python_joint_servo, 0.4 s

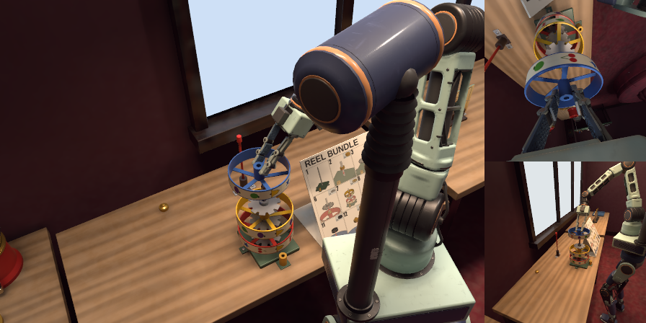R joints 41 23 66 124 24 45 -103, 333 270 325, -19 58 -79, -95 -32 -1, 29. Torso joints 428. Base. Camera -551 376 1166, 73 -4 -68, -13 -99 -7
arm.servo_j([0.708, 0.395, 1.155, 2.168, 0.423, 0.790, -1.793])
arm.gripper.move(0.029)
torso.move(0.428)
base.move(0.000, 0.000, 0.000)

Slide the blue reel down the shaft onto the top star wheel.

arm.servo_j([0.731, 0.396, 1.158, 2.189, 0.422, 0.789, -1.816])
arm.gripper.move(0.000)
